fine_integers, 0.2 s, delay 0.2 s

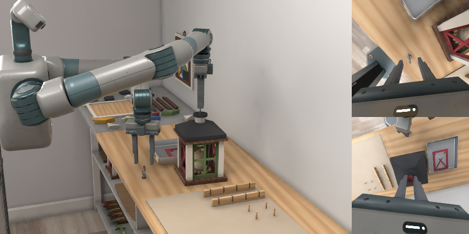R 705 -11 302, 0 -1 -100, 34 94 -1, 21. L 481 19 77, 1 0 -100, 90 -43 1, 52. Base. Camera 89 -1940 918, 25 92 -31, 97 -26 -1
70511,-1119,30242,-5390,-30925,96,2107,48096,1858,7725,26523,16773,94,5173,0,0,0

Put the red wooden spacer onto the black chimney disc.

70481,-1166,29236,-5395,-30921,74,0,48093,1853,7724,26523,16773,94,5173,-19,3,1
